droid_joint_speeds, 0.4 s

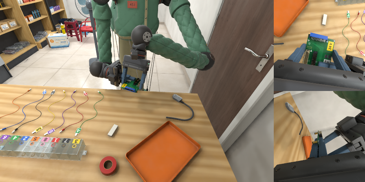R joints -1 3 3 124 -107 63 -143, 660 -109 152, 57 82 -1, 1 1 100, 1. L joints 51 17 -59 112 -138 98 38, 701 -117 158, 33 -23 -91, -56 -83 1, 79. Torso joints 713. Camera 1207 -184 537, -76 14 -64, 16 99 3

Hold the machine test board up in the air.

[0.00, 0.00, 0.00, 0.00, 0.00, 0.00, 0.00, 1.00, 0.00, 0.00, 0.00, 0.00, -0.01, 0.01, 0.02, 0.16, 0.000]
